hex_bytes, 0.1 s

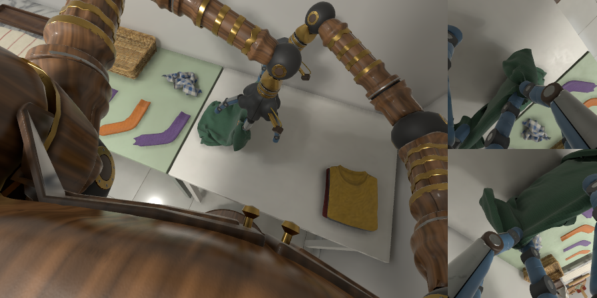R 158 663 609, -44 90 2, -90 -44 6, 0, tips 0 -12 183, 116 0 177, 1 6 182, -116 0 177. L 81 647 382, -21 98 -3, -40 -12 -91, 0, tips 0 7 180, 115 0 177, -3 -12 183, -115 0 177. Base. Camera 915, 0 91 41, 100 0 0

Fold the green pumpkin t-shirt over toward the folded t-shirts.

83374484B80E80A7FFFFF8008008008008008008008008008008008008A57EC879800800800FFF800800800800800800800800800800800800800800800
